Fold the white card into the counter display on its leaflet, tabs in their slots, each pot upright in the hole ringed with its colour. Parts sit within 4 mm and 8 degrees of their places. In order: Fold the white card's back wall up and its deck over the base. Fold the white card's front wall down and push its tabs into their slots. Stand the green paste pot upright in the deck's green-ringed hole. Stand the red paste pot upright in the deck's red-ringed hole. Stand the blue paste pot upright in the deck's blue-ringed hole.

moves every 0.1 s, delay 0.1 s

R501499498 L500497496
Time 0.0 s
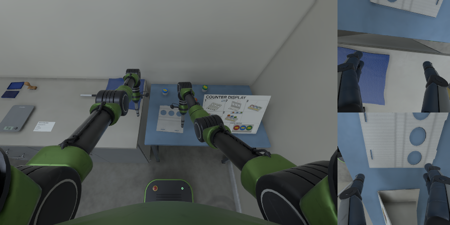C559 R523715370500600500500500600126t500425646i512574647m488574647e541630307 L446704385500600500500500400126t500575645i512426647m488426647e445610325

hold
hold
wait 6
Rt500501500i500499500m500499500 L502498496501500500500
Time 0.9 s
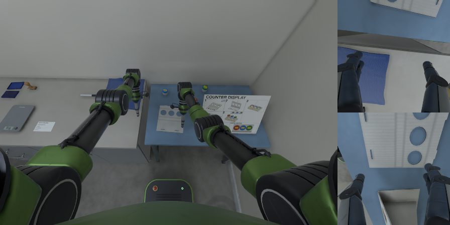C559 R523715370500600500500500600126t500425646i512574647m488574647e541630307 L446704385500600500500500400126t500575645i512426647m488426647e445609325

R500498498t500509500i500491500m500491500 L509500499504499500500
R500499498501499501500t500512500i500488500m500488500 L520502501508499500500
R500501499503494505500t500511500i500489500m500489500 L537504504515497500500
R501504499505488510500t500510499i500490499m500490499 L554504506520495500500
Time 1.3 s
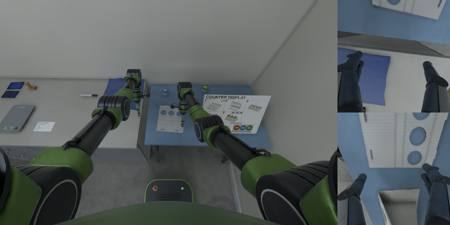C559 R523715369500600500500500600116t500432646i512566647m488566647e541630307 L449704386500600504501504400126t500575645i512426647m488426647e447616320

R502504497508479516500t500511500i500489500m500489500 L568503503525492497500
R503503495511473521500t500511500i500489500m500489500 L577501499528490494500
R504501492513468523500t500512500i500488500m500488500 L580499490529489491500
R504498491513467522500t500511498i500489497m500489497 L580496481528488488500
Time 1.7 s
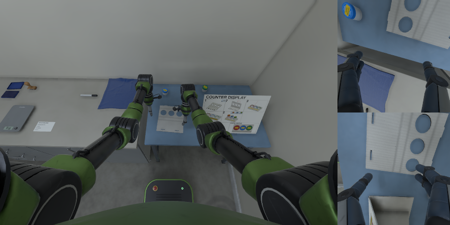C559 R523716369482598506479490597090t500445646i512553647m488553647e544636300 L470706389501595530509530405126t500575645i512426647m488426647e454634303

R505496489513465520500t500511494i500489493m500489493 L576492470526486484500
R505494488513464519500t500512488i500488487m500488487 L571489461524485480500
R506491484513463517500t500512485i500488486m500488486 L564486452522485477500
R507487481513463516500t500511489i500489490m500489490 L557484444519486474500
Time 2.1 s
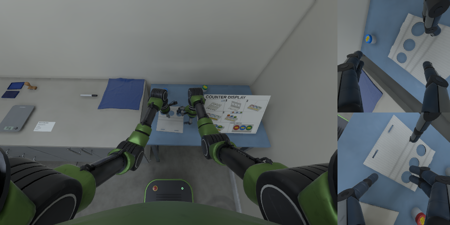C559 R523715367454589508448466578061t500459641i512538640m488538640e549643292 L497704381507580559531555422126t500575645i512426647m488426647e457648280

R509483479514462514500t500511494i500490495m500490495 L549481437516486472500
R510480477513462512500t500510498i500490499m500490499 L541480431513486469500
R512476477513461510500t500511500i500490500m500490500 L531478427509486467500
R513474477513460508500t500504498i500497499m500497499 L522478425506488466500
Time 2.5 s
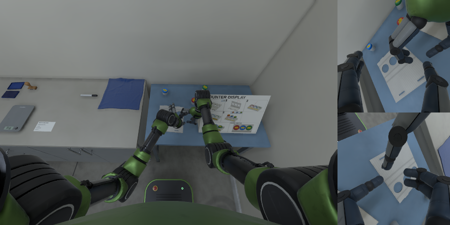C559 R526709359437577494426443536032t500474630i512524631m488524631e553648282 L518696358519560578565552444126t500575645i512426647m488426647e447656249

R515472477513460507500t500502500i500497500m500497500 L513480430503490468500
R516470478512460505500t500503499i500497499m500497499 L506483439501492472500
R518468478511459503500t500508497i500493498m500493498 L502487456500494479500
R520467480511459501500t500501500i500499500m500499500 L500492471500497485500
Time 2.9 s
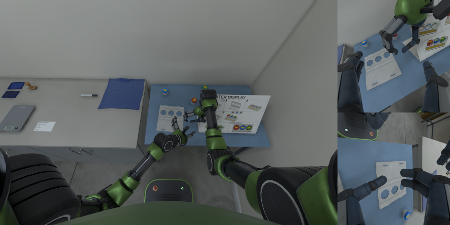C559 R531700352437575478424435495024t500478629i512520630m488520630e554650278 L523690337528550582584529454126t500575645i512426647m488426647e435655235

R522467481511460499500t500505498i500496499m500496499 L500496486
R522468484510462498500t500498502i500501501m500501501 L500499494
R519474487507469498500
R514481491505478498500
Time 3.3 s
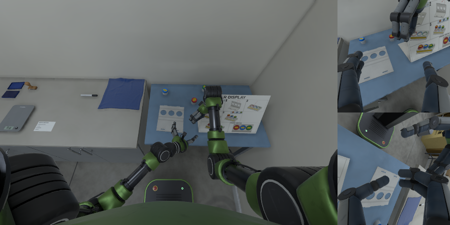C559 R539689346453579461437439452016t500483628i512516629m488516629e554651274 L523688330532546583588518456126t500575645i512426647m488426647e430654230

R508489494503488499500
R503495497501494499500
hold
hold
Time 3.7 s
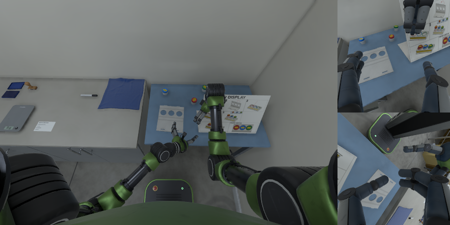C559 R543684343463582456447443437019t500481629i512517630m488517630e554651274 L523688330532546583588518456126t500575645i512426647m488426647e429654230

hold
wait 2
R499499498 L500499498
hold
hold
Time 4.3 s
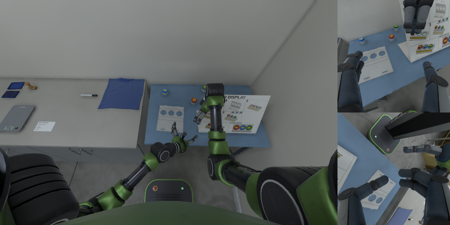C559 R543684343463582456447443437019t500481629i512517630m488517630e554651274 L523688330532546583588518456126t500575645i512426647m488426647e429654230

hold
B500500501
B502497507
B504491519
B507485533
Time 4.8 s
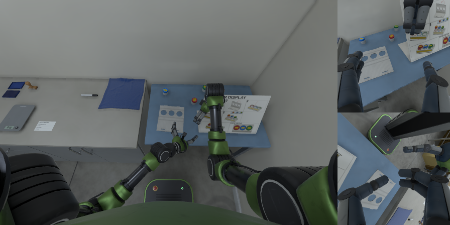C559 R543684343463582456447443437019t500481629i512517630m488517630e555651274 L523688330532546583588518456126t500575645i512426647m488426647e430654230

L502500500 B510479545
B514474556
B516471564
B517469570
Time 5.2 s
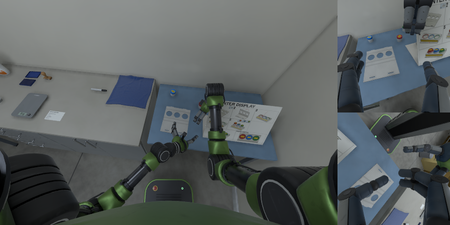C559 R543684344463582456447443437019t500481629i512517630m488517630e555651277 L523687330532546583588518456126t500575645i512426647m488426647e431654229

B518467574
B518467575
B518468573
B516470567
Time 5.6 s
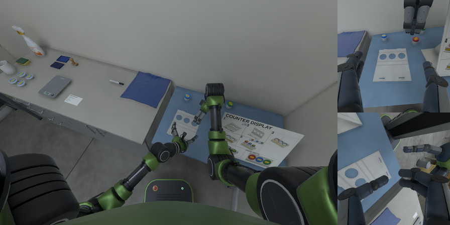C559 R543684343463582456447442437019t500481629i512517630m488517630e554651276 L523688330532546583588518456126t500575645i512426647m488426647e431654229

B514473560
B512478550
B509483539
B506488526
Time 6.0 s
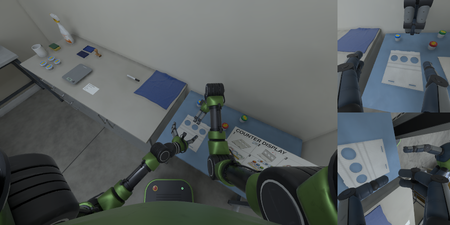C559 R542684343463582456447442437019t500481629i512517630m488517630e553651274 L522688330532546583588518456126t500575645i512426647m488426647e429654229

B502494512
hold
hold
hold
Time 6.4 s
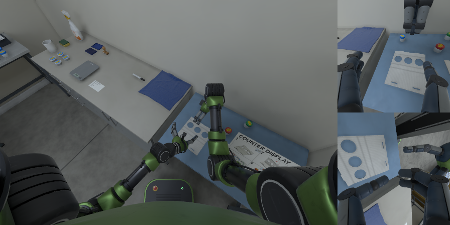C559 R542684343463582456447442437019t500481629i512517630m488517630e554651273 L523688329532546583588518456126t500575645i512426647m488426647e428654229

hold
hold
hold
hold
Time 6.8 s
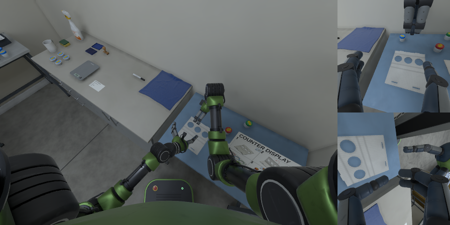C559 R543684343463582456447443437019t500481629i512517630m488517630e554651274 L523688330532546583588518456126t500575645i512426647m488426647e429654230

hold
hold
R499500499 L499500499
R500505499e500505501 L500505499e501506500
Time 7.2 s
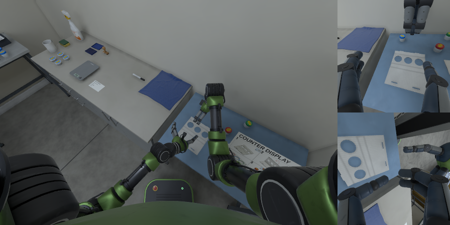C559 R543684343463582456447443437019t500481629i512517630m488517630e554651273 L523688330532546583588518456126t500575645i512426647m488426647e429654230

R500512500e500513501 L500512500e501513500
R500521499e500521500 L500521499e501521500
R500527499e500525500 L500528499e501525500
R500530499e500526499 L500531499e500526500
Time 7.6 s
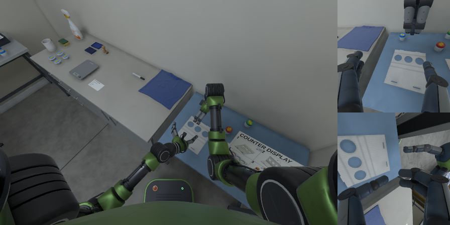C559 R543684343463582456447443437019t500481629i512517630m488517630e554651274 L523688330532546583588518456126t500575645i512426647m488426647e429654230

R500528499e500526500 L500528499e501526500
R500527499e500526500 L500527499e501526500
R500525499e500526500 L500525499e500526500
R500526499e500526500 L500526499e500526500
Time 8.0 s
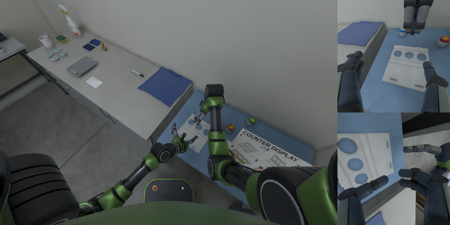C559 R543686343463582456447443437019t500481629i512517630m488517630e554652273 L523689330532546583588518456126t500575645i512426647m488426647e429654230

R499524499e500526501 L500524499e500526500
R499525499e500526500 L500525499e500526500
R499525499e500526500 L500525499e500526500
R500524499e500526501 L499524499e500526500
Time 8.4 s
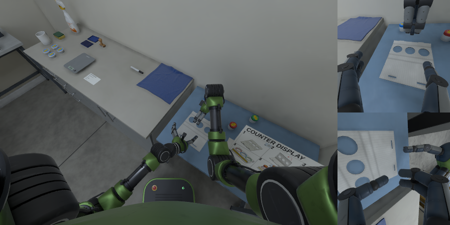C559 R543686343463582456447443437019t500481629i512517630m488517630e554653273 L523689330532546583588518456126t500575645i512426647m488426647e429655230

R500519499e500525502 L500519499e500526500
R500512499e500518502 L500512499e500519500
L500505499
R500501499
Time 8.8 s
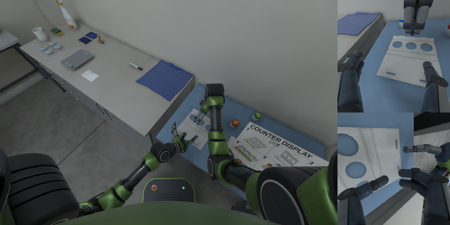C559 R543684343463582456447443437019t500481629i512517630m488517630e554652274 L523688330532546583588518456126t500575645i512426647m488426647e429654230

hold
hold
R508504504 L498504498
R517508511 L497507498500499500500
R528513519 L495512497
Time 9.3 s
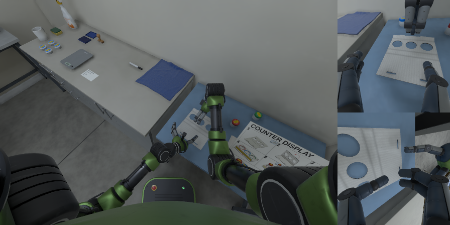C559 R544685344463582456447443437019t500481629i512517630m488517630e555651274 L523688330532546583588518456126t500575645i512426647m488426647e429654230

R535516524 L495514497500499500500
R540518527501499500500 L495516497500499500500
R542519527 L495516497
R541519526 L496515498500499500500
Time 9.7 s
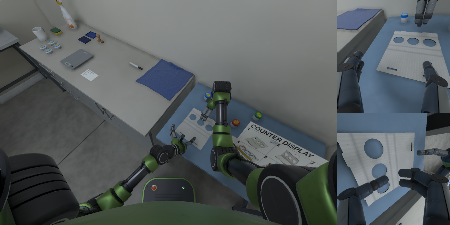C559 R558691354463581455448442437019t500481629i512517630m488517630e559648283 L521694329531546583589517458126t500575645i512426647m488426647e428653228

R538519524 L498513498
R528517518 L499510499
R517515511 L500508499
R507510505 L500509499
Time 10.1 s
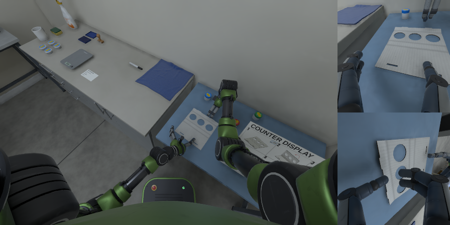C559 R569697361463581455448442437019t500481629i512517630m488517630e563644289 L520698329530546583589518458126t500575645i512426647m488426647e428653228

L500510498
L499510499
R500499499 L499509499
L499508499
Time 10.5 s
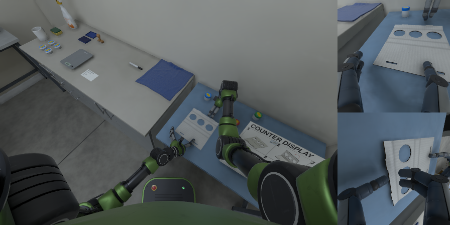C559 R570699362463582456448443437019t500481629i512517630m488517630e564643291 L520701329530546583589517458126t500575645i512426647m488426647e429654229

hold
hold
hold
hold
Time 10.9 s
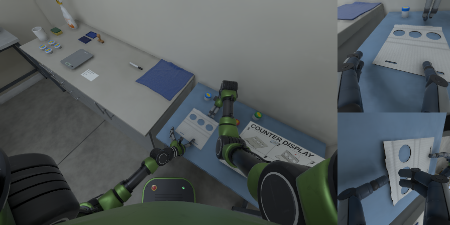C559 R570699362464582456448443437019t500481629i512517630m488517630e564643291 L521701329532546583590515458126t500574646i512426647m488426647e429654229

hold
hold
R501499500
Lt500502499
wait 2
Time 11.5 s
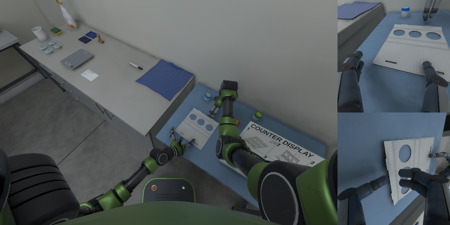C559 R570699362464582456448443437019t500481629i512517630m488517630e564643291 L521701329532546583590514458126t500574646i512426647m488426647e429654229

R498507498 L499508499
R497514497500499500500 L499510499
R496516495 L499511499
R496512495
R496507495
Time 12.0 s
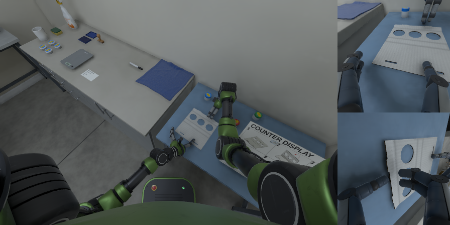C559 R569703361464582455448443436019t500481629i512517630m488517630e564644291 L521701329532545583590514458126t500574646i512426647m488426647e429654229

R496504495 Lt500503499
R497501494
R497500494
hold
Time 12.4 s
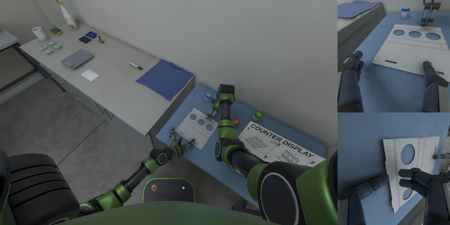C559 R568704360464582456448443436019t500481629i512517630m488517630e563645289 L521701329532545583590513458126t500574646i512426647m488426647e430654229

hold
Lt500504499
hold
hold
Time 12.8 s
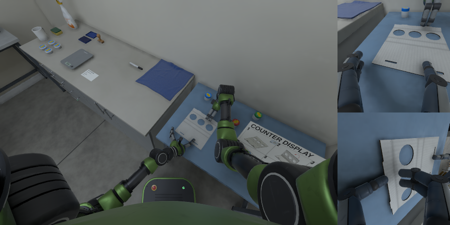C559 R568704359464582456448443436019t500481629i512517630m488517630e563645288 L521701329533545583590513458126t500574646i512426647m488426647e429654229

R499501497 Lt500504498
R498501496t500501501
Lt500504497
hold
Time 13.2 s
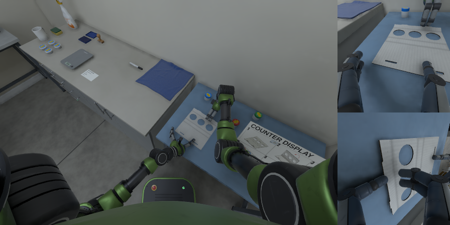C559 R567704359464582456448443436020t500480630i512517630m488517630e563645287 L521701329533545583590513458126t500574646i512426647m488426647e429654229

Lt500505497
Rt500502500
hold
Lt500505498
Rt500503500
R498500496
R498493496
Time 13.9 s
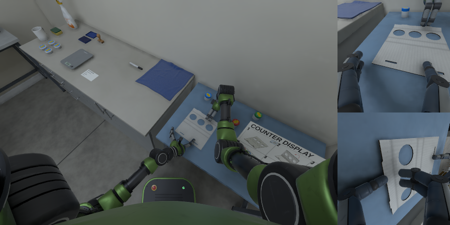C559 R567704359464582456448443436020t500480630i512517630m488517630e563646287 L521701329532545583590513458126t500575645i512426647m488426647e429653229

R497484495t500503499 Lt500505498
R496477494t500504499
R495474492500500500500
R494474491t500505498
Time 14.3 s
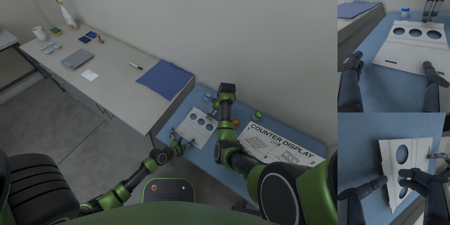C559 R566697358464583456448444436020t500480630i512517630m488517630e562646286 L521701329532545583590513458126t500575645i512426647m488426647e429653229

R492475489502500498500
R490477487505500495500 Lt500505498
R489478485509500492500
R487480483513500490500
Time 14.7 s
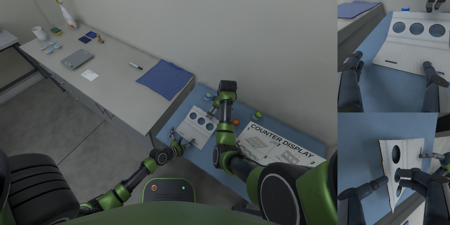C559 R564689355468586460446449433019t500481629i512517630m488517630e561648283 L521701329533545583590513458126t500575645i512426647m488426647e429653229

R486482482515500488500
R485484481516499487500
R484487480516499486500
R484490479517500486500 Lt500506498
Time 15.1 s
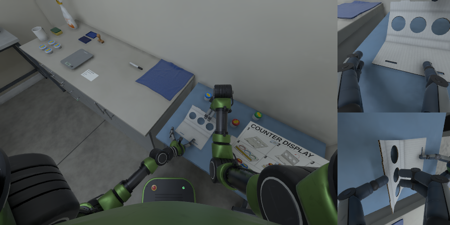C559 R560683350482596478440471426019t500481629i512517630m488517630e556652270 L521701329532545583590513458126t500575646i512426647m488426647e429654229

R484493479517500486500
R483495479517500487500
R483498478516500487500t500503500
R483500478516500487500
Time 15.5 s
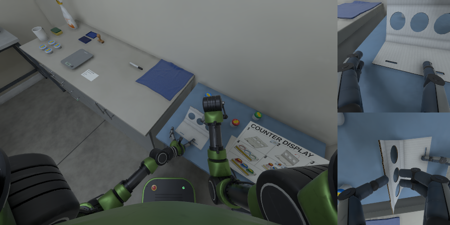C559 R555679344501600502437502423018t500482629i512517630m488517630e554656250 L521701329532545583590513458126t500575646i512426647m488426647e430654230

R482503477516499486500
R482507477516499486500 Lt500505497
R483510479515499487500t500502501
R491513488513499490500
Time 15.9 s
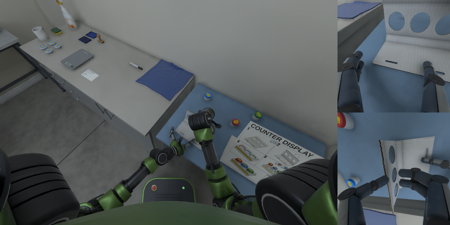C559 R550679338517597520439526425018t500482629i512517630m488517630e557656239 L521701330532545583590513458126t500575646i512426647m488426647e430654230

R499516499510500492500 Lt500505497
R506518507506500495500
R509518510t500501501
R509518510
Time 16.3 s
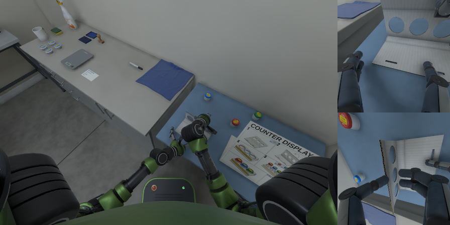C559 R550683338526591532443541429018t500482629i512517630m488517630e561655232 L521702330532545583590513459126t500576645i512426647m488426647e430654230

R508518509t500500501
R505520505 Lt500504498
R503524502499500501500
R501527500
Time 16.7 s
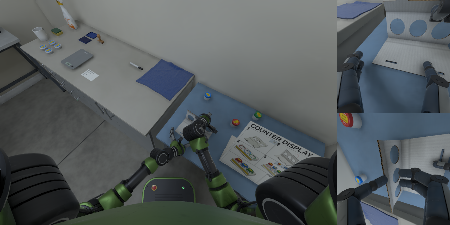C559 R552684341526591533443542430021t500479629i512517630m488517630e561655232 L521702330532545584590513459126t500575645i512426647m488426647e430654231

R500528499t500505502
R501522499t500507501
Rt500507500
Rt500507499
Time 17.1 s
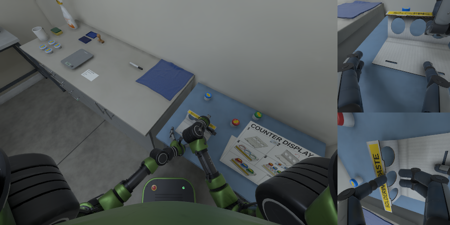C559 R552691340526591533443542430021t500479631i512517630m488517630e561655231 L521701329532545583590513459126t500576645i512426647m488426647e430654230

Rt500503499
Rt500498499 Lt500503499
hold
hold
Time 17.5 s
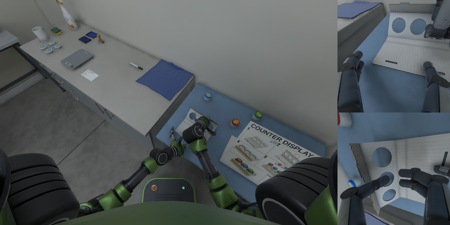C559 R552692340526591532442541429017t500483630i512517630m488517630e561655231 L521701329532545583590513458126t500576645i512426647m488426647e430654230

R501501501
Lt500503499
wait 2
R502490502497500503500t500496500i500504501m500504501
R503480503493500506500t500487500i500513501m500513501
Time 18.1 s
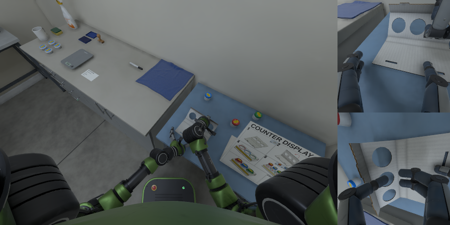C559 R552692340525591532442541429019t500481630i512517630m488517630e561655231 L521701329532545583590513458126t500576645i512426647m488426647e430654230

R505472506489500508500t500479509i500521509m500521509 Lt500503499
R508471509487500510500t500485509i500515508m500515508
R513474516486500511500
R519480523485500512500t500495504i500506504m500506504
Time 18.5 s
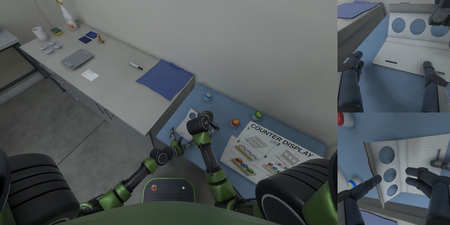C559 R553684341517596521439528425053t500464636i512534637m488534637e558656237 L521701329532545583590513458126t500575646i512426647m488426647e430654230

R523485528484500513500 Lt500502499
R525489530484500513500
R526493531484500513500
R526498531484500513500
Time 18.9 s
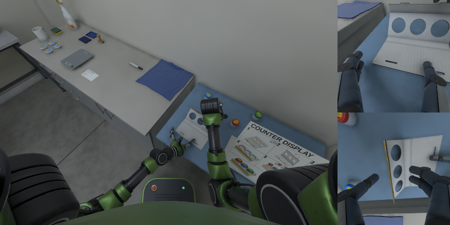C559 R559678350502600503437503423063t500459640i512540641m488540641e554656255 L521701329532545583590513458126t500575646i512426647m488426647e430654230

R525504530484500513500 Lt500502498
R524510527485500512500
R519518521488500510500
R514524515491500508500 Lt500502499
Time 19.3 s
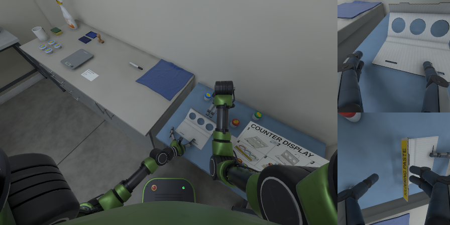C559 R567679360487598483438478424064t500459640i512540641m488540641e557651275 L521702329532545583590513458126t500575645i512426647m488426647e430654229

R509526509494500505500
R506523505497500503500
R503515502 Lt500502500
R501508500500500501500
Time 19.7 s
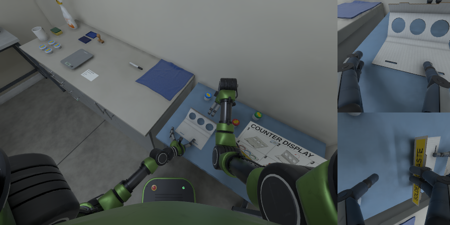C559 R571687364479594473441466427064t500459640i512540641m488540641e560648282 L521702329532545583590513458126t500575645i512426647m488426647e429654229

hold
hold
R501500500
hold
